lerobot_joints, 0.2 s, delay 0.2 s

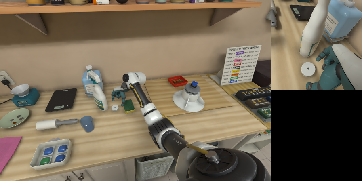R joints 37 20 76 47 -84 -14, 587 -278 968, -11 31 -95, 94 35 0, 41, tips 15 8 125, 15 84 126, 6 44 74, -10 41 66, -22 39 60. Torso joints 424. Base. Head -35 40. Camera 64 -53 1537, 62 -44 -65, -57 -82 0
{"j1.pos": 36.7, "j2.pos": 19.9, "j3.pos": 76.3, "j4.pos": 46.9, "j5.pos": -84.4, "j6.pos": -14.2, "grip.pos": 42, "thumb_x.pos": 15.0, "thumb_y.pos": 8.0, "thumb_z.pos": 124.7, "index_x.pos": 15.3, "index_y.pos": 83.5, "index_z.pos": 125.5, "middle_x.pos": 6.3, "middle_y.pos": 43.7, "middle_z.pos": 74.5, "ring_x.pos": -9.9, "ring_y.pos": 40.5, "ring_z.pos": 66.4, "little_x.pos": -21.7, "little_y.pos": 38.9, "little_z.pos": 60.1, "t1.pos": 424.2, "forward.pos": 0.0, "left.pos": 0.0, "turn_left.pos": 0.0, "pan.pos": -35.0, "tilt.pos": 39.9}

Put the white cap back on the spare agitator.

{"j1.pos": 31.9, "j2.pos": 17.2, "j3.pos": 79.1, "j4.pos": 41.7, "j5.pos": -76.2, "j6.pos": 0.6, "grip.pos": 36, "thumb_x.pos": 15.0, "thumb_y.pos": 10.4, "thumb_z.pos": 124.7, "index_x.pos": 15.3, "index_y.pos": 81.5, "index_z.pos": 125.5, "middle_x.pos": 6.3, "middle_y.pos": 42.8, "middle_z.pos": 74.3, "ring_x.pos": -9.9, "ring_y.pos": 39.5, "ring_z.pos": 66.2, "little_x.pos": -20.5, "little_y.pos": 38.9, "little_z.pos": 59.9, "t1.pos": 424.2, "forward.pos": 0.0, "left.pos": 0.1, "turn_left.pos": 0.0, "pan.pos": -35.0, "tilt.pos": 39.9}
